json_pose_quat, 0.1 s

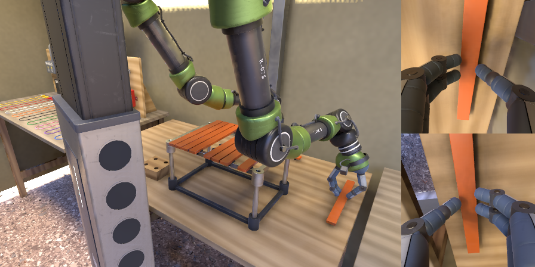R 547 -270 44, -1 2 -100, -27 96 2, 17, tips 0 -18 146, 12 17 147, -12 16 147. L 659 126 42, -2 0 -100, 97 24 -2, 18, tips 0 18 146, 12 -17 147, -12 -17 147. Base. Camera -251 -594 557, 53 76 -38, 81 -58 -1
{"right": {"position": [0.547, -0.270, 0.044], "rotation": [0.002, 0.138, -0.990, -0.012], "gripper": 0.017, "thumb": [0.000, -0.018, 0.146], "index": [0.012, 0.017, 0.147], "middle": [-0.012, 0.016, 0.147]}, "left": {"position": [0.659, 0.126, 0.042], "rotation": [0.007, -0.615, -0.789, 0.008], "gripper": 0.018, "thumb": [0.000, 0.018, 0.146], "index": [0.012, -0.017, 0.147], "middle": [-0.012, -0.017, 0.147]}, "base": [0.000, 0.000, 0.000]}

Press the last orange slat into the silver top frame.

{"right": {"position": [0.547, -0.269, 0.030], "gripper": 0.018, "middle": [-0.012, 0.017, 0.147]}, "left": {"position": [0.659, 0.125, 0.028], "rotation": [0.007, -0.615, -0.788, 0.009], "gripper": 0.019, "thumb": [0.000, 0.019, 0.145]}}
